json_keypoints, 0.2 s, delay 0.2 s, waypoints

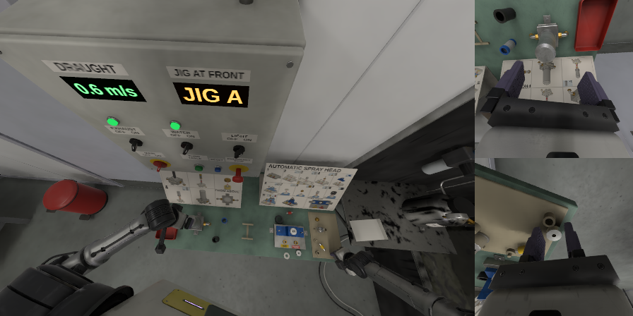R 276 -482 21, 0 0 -100, -72 -70 0, 36. L 196 264 245, 0 0 -100, 0 100 0, 94. Base. Camera 219 20 938, 41 14 -90, 32 -95 0
{"right": {"points": [276.3, -481.5, 140.9, 296.4, -462.1, 20.9, 256.3, -501.1, 20.9]}, "left": {"points": [195.6, 264.5, 365.4, 195.6, 321.2, 245.3, 195.8, 207.2, 245.5]}, "base": [0.0, 0.0, 0.000]}

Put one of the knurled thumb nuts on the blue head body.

{"right": {"points": [276.5, -481.1, 141.1, 287.9, -470.4, 21.1, 265.0, -492.6, 21.2]}, "left": {"points": [195.6, 264.2, 365.4, 195.6, 321.2, 245.3, 195.6, 207.2, 245.4]}, "base": [0.0, 0.3, 0.000]}
